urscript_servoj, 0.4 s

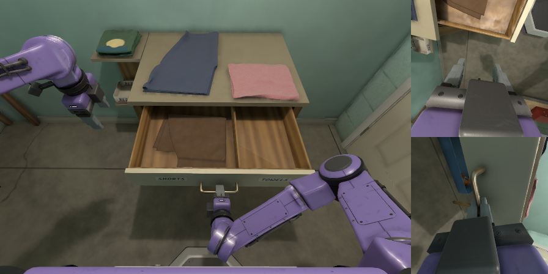R joints 63 21 53 117 -147 -122 75, 375 -49 711, 85 -1 -53, 53 0 85, 10. L joints 127 63 55 106 -52 -93 -24, 514 313 961, 13 0 -99, -99 1 -13, 66. Torso joints 700. Base. Head 0 55. Camera 125 1 1405, 57 0 -82, 0 -100 0
servoj([1.0910, 0.3636, 0.9330, 2.0506, -2.5603, -2.1279, 1.3097]) # right
rq_move(229) # right
servoj([2.2143, 1.1010, 0.9595, 1.8563, -0.9069, -1.6318, -0.4200]) # left
rq_move(76) # left
set_torso([0.700])
set_base([0.000, 0.000, 0.0000])
set_head([0.0016, 0.9595])

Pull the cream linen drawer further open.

servoj([1.0643, 0.3697, 0.9300, 2.0763, -2.5583, -2.1700, 1.3281]) # right
rq_move(255) # right
servoj([2.2190, 1.1050, 0.9592, 1.8642, -0.9077, -1.6346, -0.4146]) # left
set_base([0.000, 0.000, 0.0001])
